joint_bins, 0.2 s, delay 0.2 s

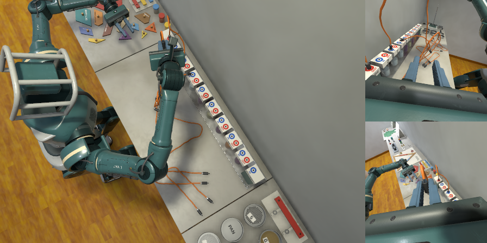R joints 129 39 -86 80 -41 62 -19, 478 -51 570, 29 84 -47, 95 -33 -1, 13. L joints 48 77 -46 99 -23 66 -81, 439 253 271, 13 -97 -21, -99 -13 0, 30. Torso joints 327. Base. Camera 249 -540 1429, 17 23 -96, 88 -48 4

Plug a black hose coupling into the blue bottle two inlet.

128 128 128 128 128 128 128 1 128 128 128 128 128 128 128 71 128 128 128 128
